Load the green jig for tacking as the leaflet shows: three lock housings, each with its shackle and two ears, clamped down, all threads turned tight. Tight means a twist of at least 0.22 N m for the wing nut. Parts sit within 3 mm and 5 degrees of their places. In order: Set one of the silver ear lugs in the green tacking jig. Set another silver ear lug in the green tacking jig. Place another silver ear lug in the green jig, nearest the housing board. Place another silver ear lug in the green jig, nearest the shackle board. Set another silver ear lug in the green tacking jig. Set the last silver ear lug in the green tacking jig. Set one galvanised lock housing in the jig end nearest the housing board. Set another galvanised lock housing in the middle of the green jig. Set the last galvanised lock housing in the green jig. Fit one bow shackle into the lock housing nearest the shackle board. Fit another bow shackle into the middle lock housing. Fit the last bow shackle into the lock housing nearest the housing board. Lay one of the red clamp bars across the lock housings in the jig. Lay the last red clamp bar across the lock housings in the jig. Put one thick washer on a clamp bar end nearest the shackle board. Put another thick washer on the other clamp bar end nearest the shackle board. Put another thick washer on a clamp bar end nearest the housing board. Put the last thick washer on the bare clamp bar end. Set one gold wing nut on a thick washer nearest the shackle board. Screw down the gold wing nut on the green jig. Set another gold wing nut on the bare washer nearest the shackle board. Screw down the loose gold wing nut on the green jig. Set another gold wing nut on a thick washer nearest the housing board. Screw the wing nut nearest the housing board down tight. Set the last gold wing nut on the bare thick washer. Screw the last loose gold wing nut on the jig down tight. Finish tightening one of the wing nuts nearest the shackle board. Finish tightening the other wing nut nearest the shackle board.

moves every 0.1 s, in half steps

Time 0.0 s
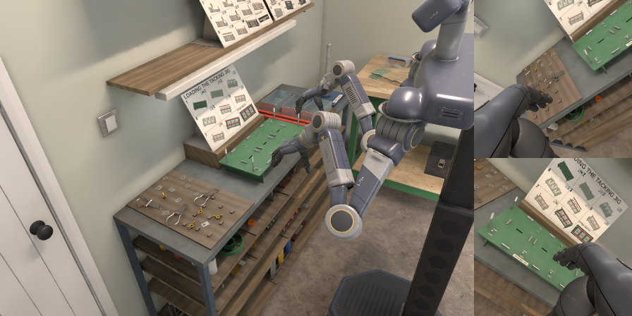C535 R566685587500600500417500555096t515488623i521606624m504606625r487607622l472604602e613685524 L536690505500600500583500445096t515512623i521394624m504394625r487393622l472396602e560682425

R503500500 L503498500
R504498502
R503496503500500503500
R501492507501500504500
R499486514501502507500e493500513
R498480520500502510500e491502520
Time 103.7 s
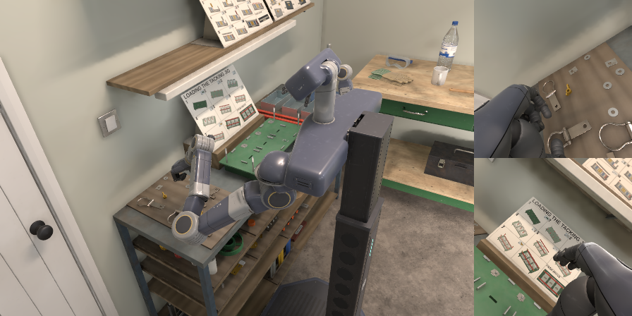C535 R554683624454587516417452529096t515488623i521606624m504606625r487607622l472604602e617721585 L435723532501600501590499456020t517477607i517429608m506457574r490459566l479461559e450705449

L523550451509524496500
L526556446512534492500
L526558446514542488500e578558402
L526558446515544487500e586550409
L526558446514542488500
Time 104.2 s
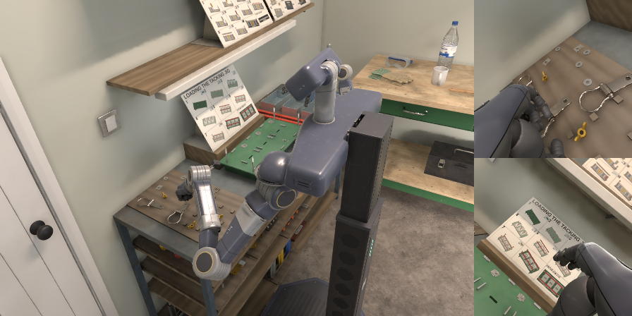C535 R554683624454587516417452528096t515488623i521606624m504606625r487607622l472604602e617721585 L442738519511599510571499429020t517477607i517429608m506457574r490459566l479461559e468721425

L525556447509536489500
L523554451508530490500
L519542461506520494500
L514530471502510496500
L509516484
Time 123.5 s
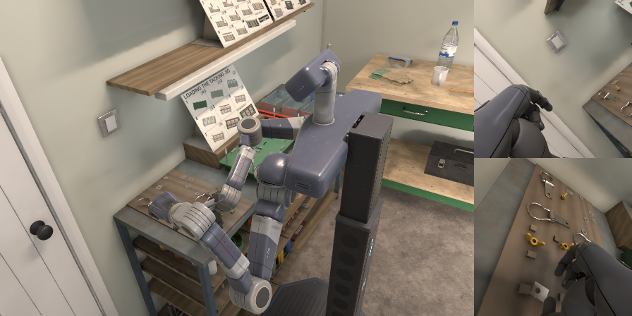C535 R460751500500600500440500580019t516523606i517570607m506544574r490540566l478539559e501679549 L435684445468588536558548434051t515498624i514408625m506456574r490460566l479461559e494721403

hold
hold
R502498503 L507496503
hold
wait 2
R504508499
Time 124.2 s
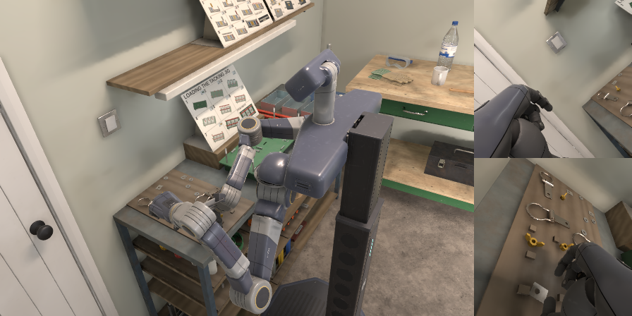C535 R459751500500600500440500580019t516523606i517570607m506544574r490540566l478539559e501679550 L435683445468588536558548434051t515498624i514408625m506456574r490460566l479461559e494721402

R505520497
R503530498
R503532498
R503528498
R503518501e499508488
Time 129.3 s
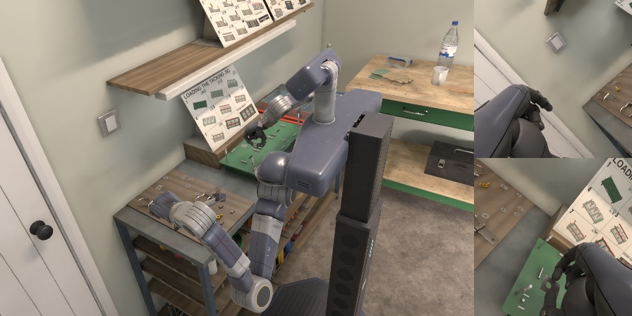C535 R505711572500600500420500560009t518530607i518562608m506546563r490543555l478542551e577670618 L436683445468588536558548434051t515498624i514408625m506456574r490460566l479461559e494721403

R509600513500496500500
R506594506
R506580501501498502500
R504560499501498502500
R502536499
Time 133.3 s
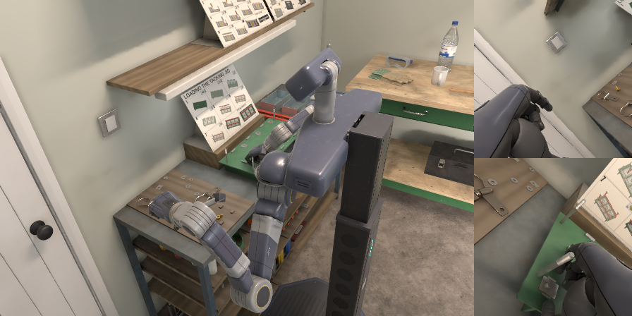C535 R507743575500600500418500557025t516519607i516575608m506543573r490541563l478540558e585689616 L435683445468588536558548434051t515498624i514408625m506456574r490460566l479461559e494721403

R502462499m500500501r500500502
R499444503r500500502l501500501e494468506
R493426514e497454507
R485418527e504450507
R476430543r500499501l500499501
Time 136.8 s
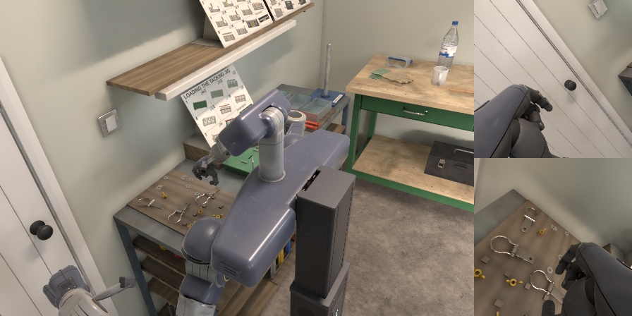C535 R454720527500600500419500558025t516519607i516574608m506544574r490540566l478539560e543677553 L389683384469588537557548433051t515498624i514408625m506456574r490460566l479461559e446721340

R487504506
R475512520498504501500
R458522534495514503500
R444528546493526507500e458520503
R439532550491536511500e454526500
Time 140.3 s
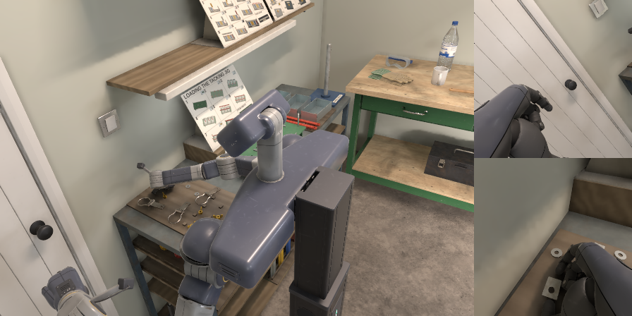C535 R392760572453585525547500588025t516519607i516574608m506544574r490540566l478539560e480702527 L389683383469588537557548433051t515498624i514408625m506456574r490460566l479461559e446721339

R504500499
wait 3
Rt501501500
hold
hold
Rt499500500
Rt500504500i501495500
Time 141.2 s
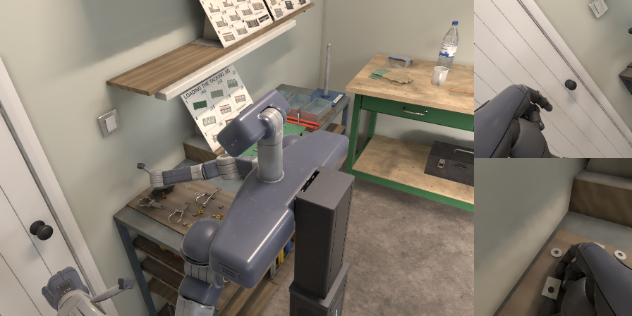C535 R392760572453585525547500588024t517520607i516574608m506544574r490540566l478539560e480702527 L389683383469588537557548433051t515498624i514408625m506456574r490460566l479461559e446721339

hold
Ri500495500
Rt500503500i500495500
Rt500503500i500495500
Ri501495500
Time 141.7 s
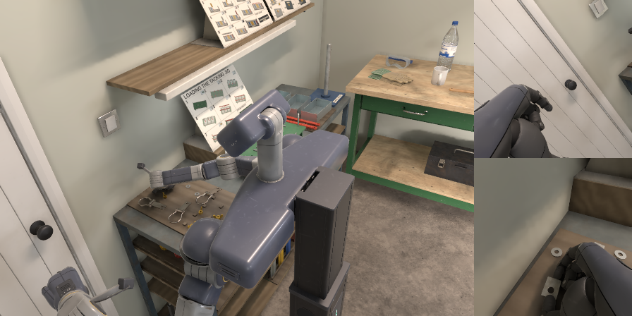C535 R392760572453585525547500588015t517525607i517566608m506543574r490540566l478539560e480702527 L389683383469588537557548433051t515498624i514408625m506456574r490460566l479461559e446721339

Rt500503500i501495500
Rt499501499i500498499r500500499l501500499
Rt500504498i501495497m500500497r500500497l501501498
Rt500507497i501493496l501500497
R503496500m500500497r500500497l501500497
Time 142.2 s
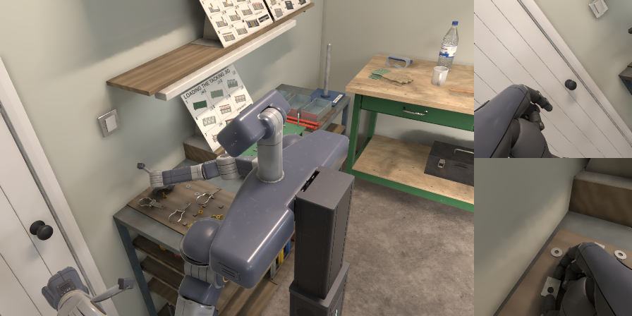C535 R392760572453585525547500588014t518526607i518566608m506544571r490540564l479539557e480702527 L389683383469588537557548433051t515498624i514408625m506456574r490460566l479461559e446721339

R503488500t500508497i501490496m500500497r500500497l501500497
R503478500t500507497i501491497m500500497r500500497
R503472500t500504498i501494498m500500497r500500497l500500498
R507462503i501495498m500500497r500501497l500500498e506482515
R518446505t499503498m500500497l500501498e515476529
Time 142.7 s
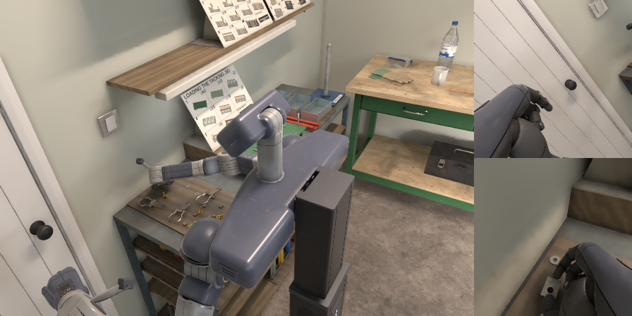C535 R393752573453585525547500588014t518526607i517566609m506544567r490540559l479539554e481699529 L389683383469588537557548433051t515498624i514408625m506456574r490460566l479461559e446721339

R531430510m500501498
R551426518500502500500i501494497r500501499l500501499
R569428525t500504498i501493497m500501499l500501499
R579438530t500505498m500500498r500501499
R586448533500502500500t500506497i502492496m500500498r500501499l500501499e576486547
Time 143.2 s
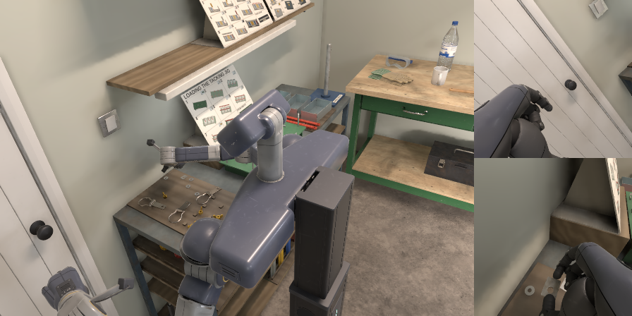C535 R409734579453585526548500588015t518526607i517566609m506545564r490541558l478541552e496695542 L389683383469588537557548433051t515498624i514408625m506456574r490460566l479461559e446721340

R592456534t500507497i502491496r500501498l500501499e582490540
R594462534t500508496i502490495e584492534 L503498500
R596468536499502498500r499501499e586498525
R596472536t500507497i501491496e584498519
R596476536498502501500t499504498i500493497e585498514
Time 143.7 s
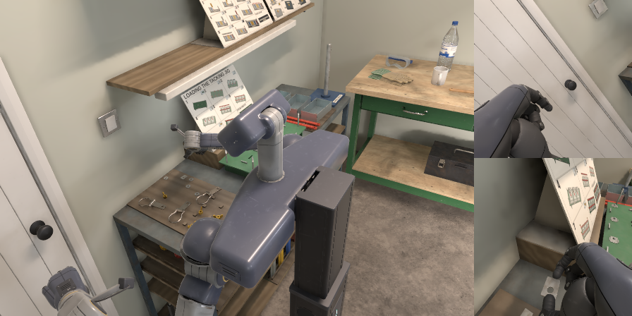C535 R434725588454585526549500587015t518526607i518566608m506545563r490543556l478542551e520693551 L389683383469588537557548433051t515498624i514408625m506456574r490460566l479461559e446721340

R597480535500504500500t499503498i500494497e586498508
R597482535m500500501r500500501l501499501e586500501
R597484535500502500500e587500495
R598486536e585502489
R598490536500502500500e582502484
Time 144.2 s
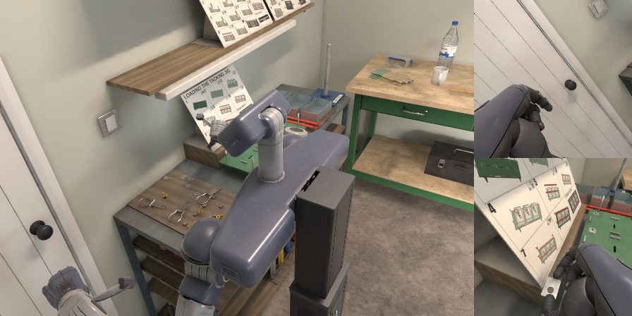C535 R461721598454585527551500586015t518526607i517566608m506545564r490543557l479541552e544693551 L389683383469588537557548433051t515498624i514408625m506456574r490460566l479461559e446721340

R600492535500504500500e580502478
R600494535e577504473
R598494536500502500500e574504470
R597498535500504500500e569504466
R599498533e564506463
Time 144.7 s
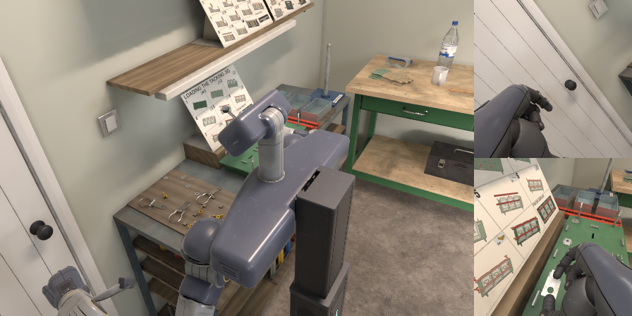C535 R487720608455585528554500584015t518526607i517566608m506545564r490543557l479541552e565694543 L389683383469588537557548433051t515498624i514408625m506456574r490460566l479461559e446721339

R600502535500502500500e560506460
R600504535500502500500e557502460
R600506535500502500500
R597508535500502500500
R597512535500502500500e539508461
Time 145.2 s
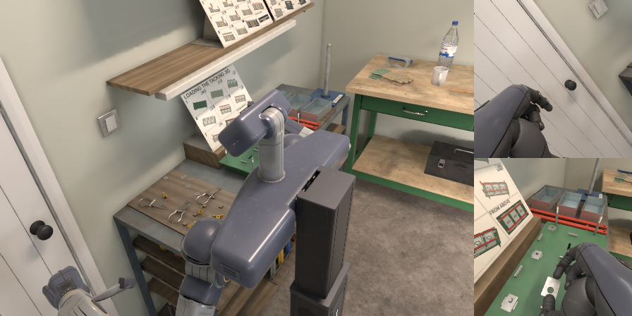C535 R514721618456585529555500584015t518526607i517566608m506545564r490543557l479541552e580696532 L389683383469588537557548433051t515498624i514408625m506456574r490460566l479461559e446721340

R597516535e534504464
R596520533500504500500e529504468
R596526533e521510471
R589536530e516514474
R574544526e510518479
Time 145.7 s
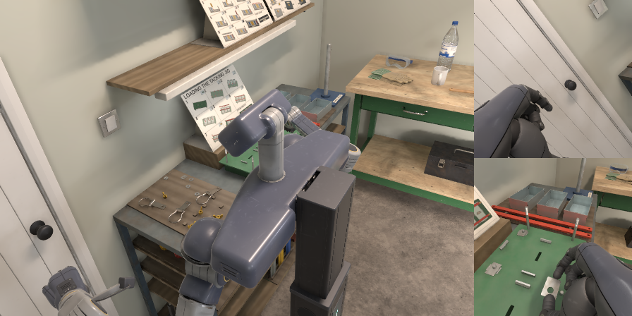C535 R539729628456585529556500583015t518526607i517566608m506545564r490543557l479541552e587698524 L389683383469588537557548433051t515498624i514408625m506456574r490460566l479461559e446721340

R554548518502502499500i501494498m500500501r500500501e502520486
R530544508t499504498e498520490
R511534502t499503498m501500500r500500499e497516492
R502518499r500500499
hold
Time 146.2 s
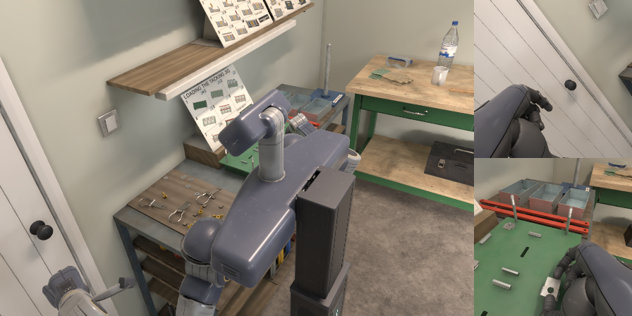C535 R544738630457585530557500582015t517526607i517566609m507545564r490542557l479541552e587702521 L389683384469588537557548433051t515498624i514408625m506456574r490460566l479461559e446721340

hold
hold
hold
R500496497
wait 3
R502504499
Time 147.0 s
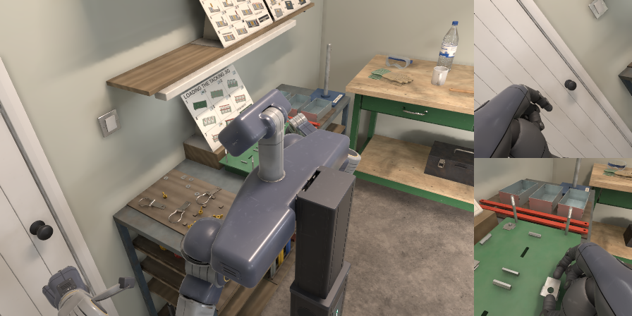C535 R544738630457585530557500582015t517526607i517566609m507545564r490542557l479541552e587702521 L389683383469588537557548433051t515498624i514408625m506456574r490460566l479461559e446721340

R501512502
R501516502500498500500
R501516502
R500508500
hold
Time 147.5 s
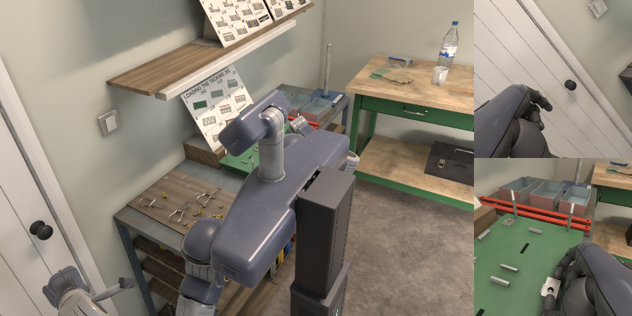C535 R544742630457585530556500583015t517526607i517566609m507545564r490542557l479541552e586704521 L389683384469588537557548433051t515498624i514408625m506456574r490460566l479461559e446721340

hold
hold
R502504499
R502508499
R500510497
R500510497
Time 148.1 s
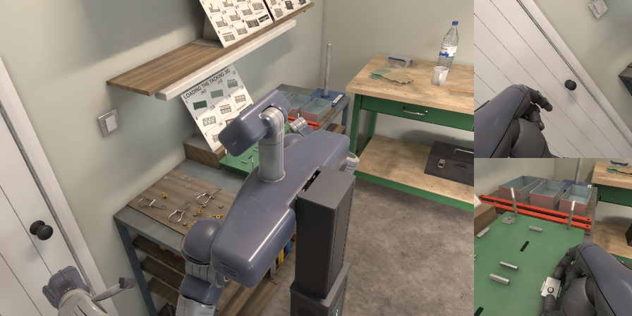C535 R544743630457585530556500583015t517526607i517566609m507545564r490542557l479541552e585705521 L389683384469588537557548433051t515498624i514408625m506456574r490460566l479461559e446721340

R502506499
hold
hold
Rt500502499i501495498m499500501r500500501
Rt500501499i500498499m500500501r500500501
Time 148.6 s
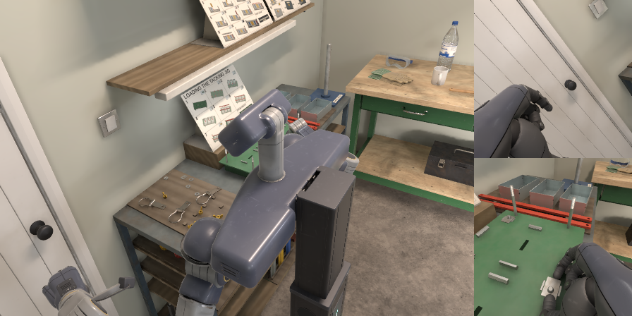C535 R544744630457585530556500583015t517526607i517566609m507545565r490542558l479541552e585705521 L389683383469588537557548433051t515498624i514408625m506456574r490460566l479461559e446721340

Rt500499500i500501500m501500500r500500499
Rt500498500i500502500m501500499r500500499
Rt499496501i499504500m500500499
Rt499493500i499509499m499499503r500500502l500499502
Rt499495499i499507499m499500506
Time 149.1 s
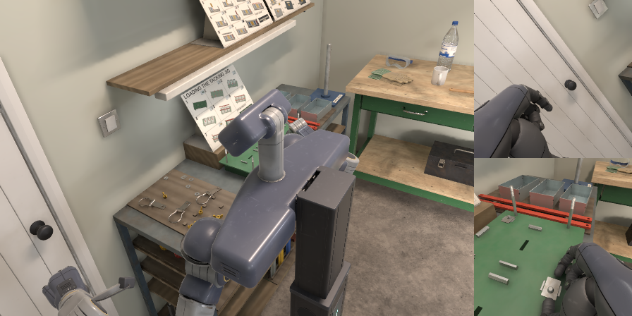C535 R544744630457585530556500583021t517522608i517571608m507544565r490542558l479541553e585705521 L389683383469588537557548433051t515498624i514408625m506456574r490460566l479461559e446721340

Rm499500506r500498506l500499505
Rm500500506
R500490497r500500503l501499504
R500476497r500500502
R499460498500502500500m500500501r500500502l500500502e507478507
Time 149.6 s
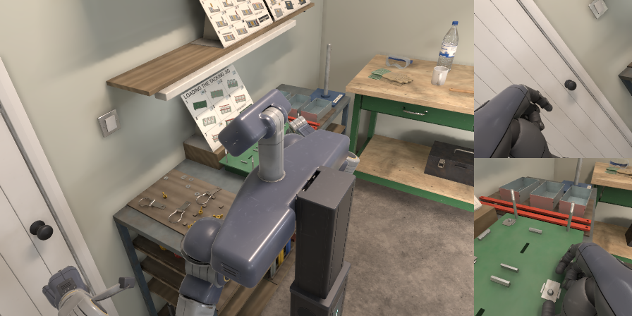C535 R544741630457585530556500583026t516519606i516575608m507544573r490541564l479539559e586705521 L389683384469588537557548433051t515498624i514408625m506456574r490460566l479461559e446721340

R495446496i500499500l500500501e509470509
R481430487499500498500r500500502e510464510
R466420475498502497500e506462513
R448426463e501466516
R430438456498502497500e495470521
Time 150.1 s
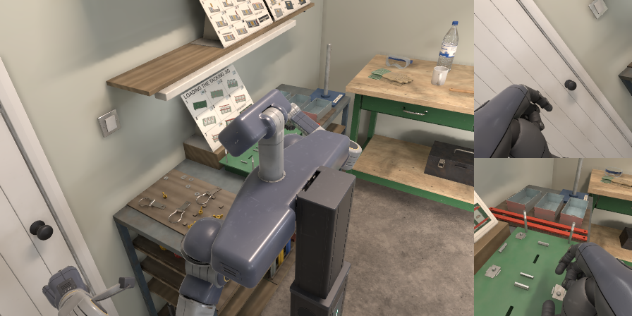C535 R535723624459586530558500582025t516519606i516574608m507544574r490540566l479539559e587696524 L389683383469588537557548433051t515498624i514408625m506456574r490460566l479461559e446721340

R420456451495502496500e485476527
R414468450495502496500e478478532
R411478450497502495500e470480538
R410484451497502495500e464480542
R406488453497502495500e453480548
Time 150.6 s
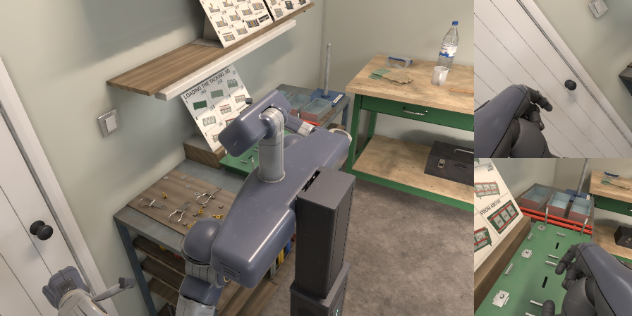C535 R511716611463589528560499580025t516519606i516574608m507544574r490540566l479539559e581690533 L389683383469588537557548433051t515498624i514408625m506456574r490460566l479461559e446721339

R405492454495502496500e442484550
R404494457495504496500e429486552
R405496459494504495500e419486552
R404498460495502493500e416486547
R402498464495502493500e408484542
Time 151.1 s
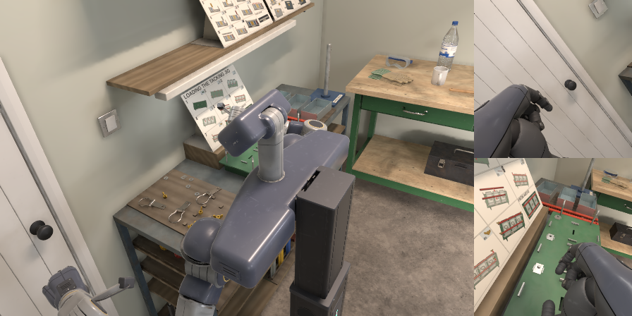C535 R485715600469592525562500578025t516519606i516574608m507544574r490540566l479539559e561685547 L389683384469588537557548433051t515498624i514408625m506456574r490460566l479461559e446721340

R402496468497504495500e399482536
R401498469495504496500e393486528
R398500473495502496500e392490519
R399504478494502495500e386488511
R400508479497504495500e389490502
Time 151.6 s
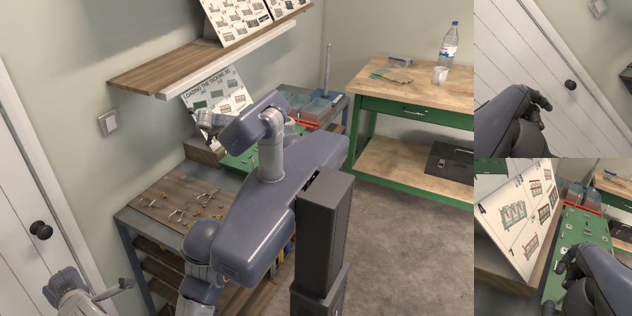C535 R457716592474594521565500576025t516519606i516574608m507544574r490540566l479539559e532682554 L389683383469588537557548433051t515498624i514408625m506456574r490460566l479461559e446721340

R400512479497504495500e389494492
R401520484495502496500e391494483
R403530487495502496500
R410542490498502497500
R418556491498502497500
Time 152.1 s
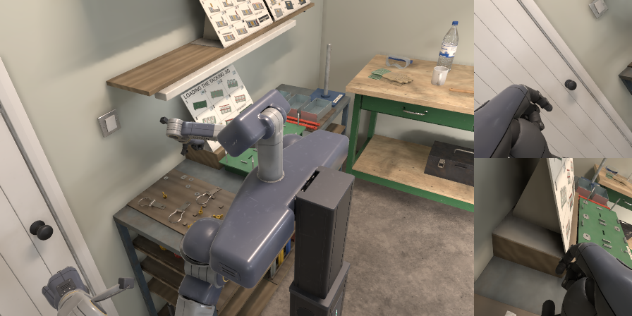C535 R433723589479596519567500574025t516519606i516574608m507544574r490540566l479539559e503681548 L389683383469588537557548433051t515498624i514408625m506456574r490460566l479461559e446721339

R432572494
R447582498499502498500
R467586498499502498500
R483580500499502498500
R494564502
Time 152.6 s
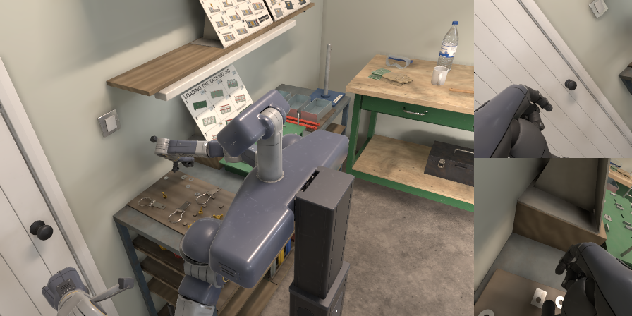C535 R420746588482597517568500573025t516519606i516574608m507544574r490540566l479539559e486689537 L389683383469588537557548433051t515498624i514408625m506456574r490460566l479461559e446721339

R498546501498500501500e484512484
R503524500
hold
hold
hold
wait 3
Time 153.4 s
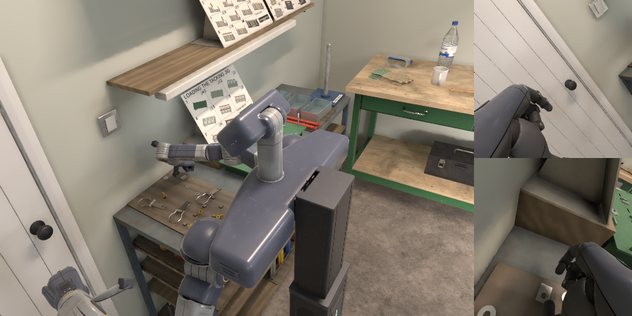C535 R419751588482597516568501573025t516519606i516574608m507544574r490540566l479539559e485691536 L389683383469588537557548433051t515498624i514408625m506456574r490460566l479461559e446721340

R506498501
hold
R503500500
hold
R502502499
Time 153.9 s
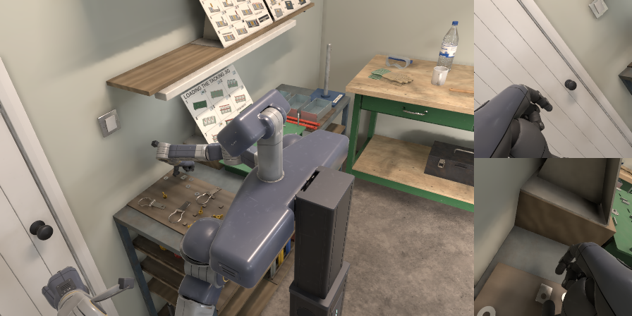C535 R419751588482597516568501573025t516519606i516574608m507544574r490540566l479539559e485691536 L389683383469588537557548433051t515498624i514408625m506456574r490460566l479461559e446721340

R503510500
R503522500500498500500
R504532499
R504536499502498499500
R503528500
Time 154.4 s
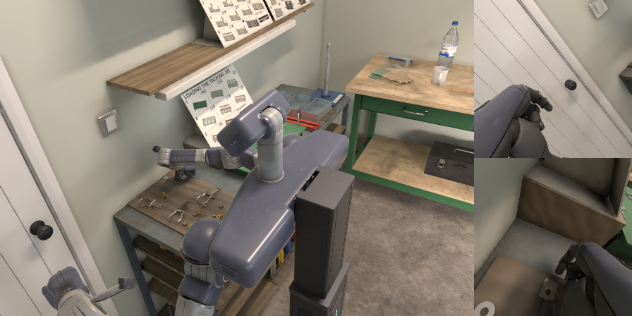C535 R420758588482597516567500574025t516519606i516574608m507544574r490540566l479539559e484694534 L389683383469588537557548433051t515498624i514408625m506456574r490460566l479461559e446721340

R502520499
hold
hold
hold
R503500500t501504500i501496500
Rt501505500i501495500
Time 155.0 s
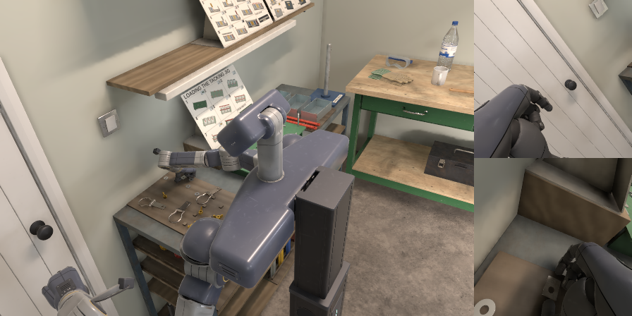C535 R419760588482597517567500574023t517520606i517572608m507544574r490540566l479539559e483696533 L389683383469588537557548433051t515498624i514408625m506456574r490460566l479461559e446721340

Ri501495500
Rt500502500i500495500
Ri500495500
Rt500503500i500495500
Rt500503500i500495500
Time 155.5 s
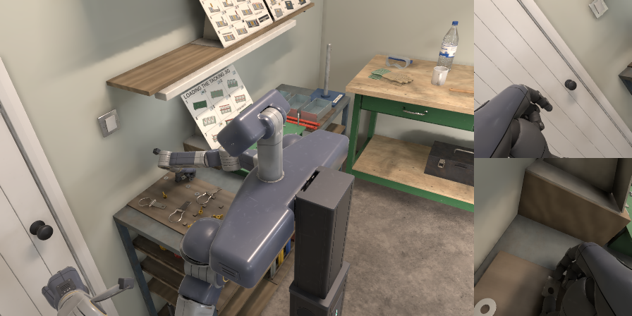C535 R419760588482597517567500574015t517524607i517565608m507544574r490540566l479539559e483696533 L389683383469588537557548433051t515498624i514408625m506456574r490460566l479461559e446721340

Rt500501500i500499500
Rt500502499i501497498r500500499
Rt500505498i501494497m500500497r500500497l501500498
R504498499t500507497i501492496
R504490499m500500497r500500497l501500497
R503482500i502491496m500500497r500500497
R503472500m500500497r500500497l501500497
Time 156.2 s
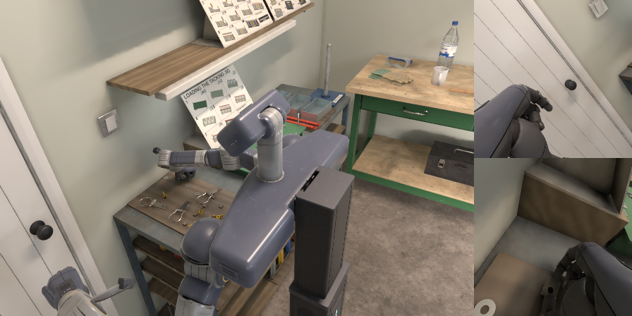C535 R420758588482597517567500574014t518525607i517566608m507544570r490540562l479539556e484695533 L389683383469588537557548433051t515498624i514408625m506456574r490460566l479461559e446721340

R504464499m500500497r500500497
R507446500498498501500
R512426496m500500497r500500497l500500498
R524410496500498500500e534460535
R537406494e546458538
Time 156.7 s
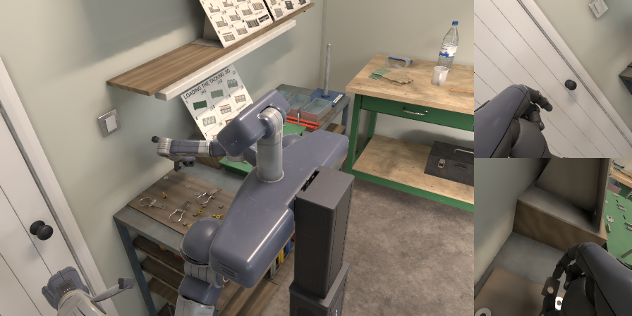C535 R422742587481597516566500575014t518526607i518566608m507544565r491540558l479539553e490688540 L389683383469588537557548433051t515498624i514408625m506456574r490460566l479461559e446721340

R558412492499498498500m500501498r499501498l500501499e559464542
R574422490
R586438491500498500500
R595454490500496500500m500500499r500502499l500501499
R604468491e602500527
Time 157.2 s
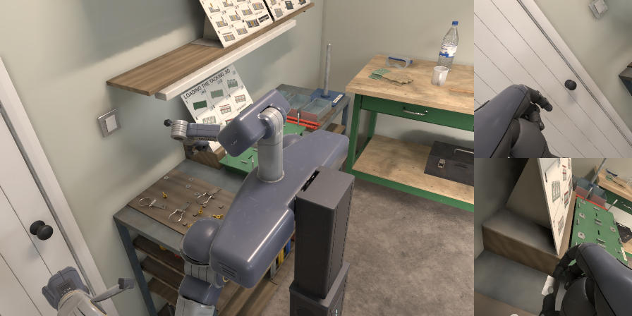C535 R441723585481597516564499577015t518526607i518566608m507545563r490541557l479540552e511683551 L389683383469588537557548433051t515498624i514408625m506456574r490460566l479461559e446721340

R607478493497496500500e601500520
R608488498e604488513
R609494502500496500500e611462505
R609496507500496500500e614456496
R609498509e612478485
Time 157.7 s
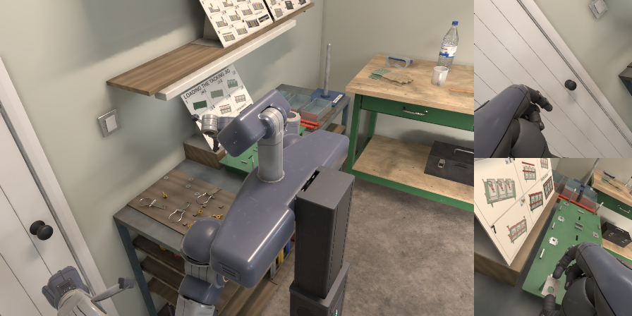C535 R470719585481597516562500579015t518526607i518566608m507545563r490542556l478541551e541677553 L389683383469588537557548433051t515498624i514408625m506456574r490460566l479461559e446721339

R607500513497498500500e608498476
R606502519499496498500e602504468
R605504524e597502461
R603506528500498500500e594506454
R602508531500496500500e582514450
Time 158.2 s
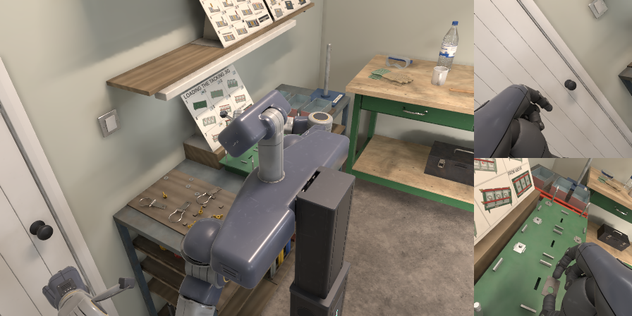C535 R499720591481597514559500580015t518526607i518566608m507545563r490542556l478541551e569677544 L389683383469588537557548433051t515498624i514408625m506456574r490460566l479461559e446721340

R600514535e577524446
R596526536500498500500
R588536536500498500500
R569554530
R549564522e524528471
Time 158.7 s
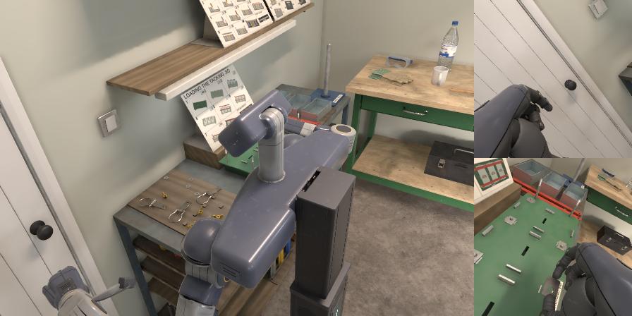C535 R523729600480597513557500582015t518526607i518566608m507545563r490542556l478541551e585685531 L389683383469588537557548433051t515498624i514408625m506456574r490460566l479461559e446721339

R525558512
R509542503
R500524497500498500500
hold
hold
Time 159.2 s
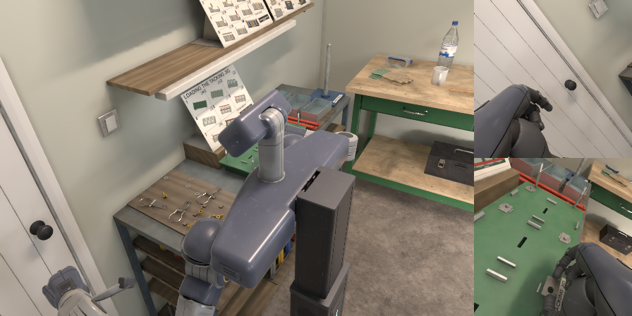C535 R526739602480597513557500582015t518526607i518566608m507545563r490542556l478541551e586689528 L389683383469588537557548433051t515498624i514408625m506456574r490460566l479461559e446721339

hold
hold
hold
R500498497
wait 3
R501510502
R501520502
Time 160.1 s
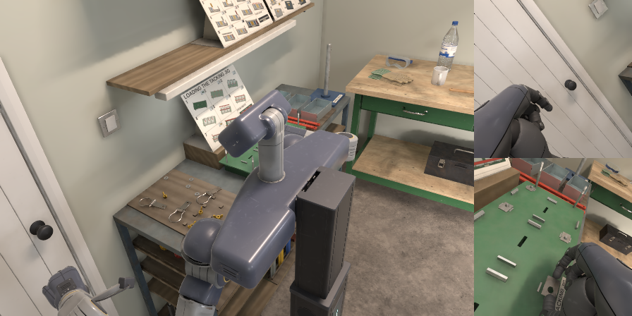C535 R526740602480597513557500582015t518526607i518566608m507545563r490542556l478541551e586690528 L389683383469588537557548433051t515498624i514408625m506456574r490460566l479461559e446721339

R501516502
hold
hold
hold
R500506497501498502500
R500514497
